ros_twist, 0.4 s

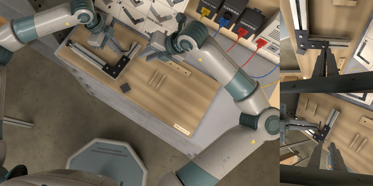R 582 -159 1057, 6 50 -86, -10 -86 -50, 23. L 629 -45 965, -8 -41 -91, 98 -21 0, 4. Base. Camera 240 -182 1867, 24 2 -97, 15 -99 1

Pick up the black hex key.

right_twist: {linear: {x: 0.000, y: 0.000, z: 0.000}, angular: {x: 0.00, y: 0.00, z: 0.00}}
right_gripper: {position: 0.023}
left_twist: {linear: {x: -0.082, y: -0.111, z: 0.028}, angular: {x: -0.59, y: 0.10, z: 0.16}}
left_gripper: {position: 0.000}
cmd_vel: {linear: {x: 0.000, y: 0.000}, angular: {z: 0.000}}
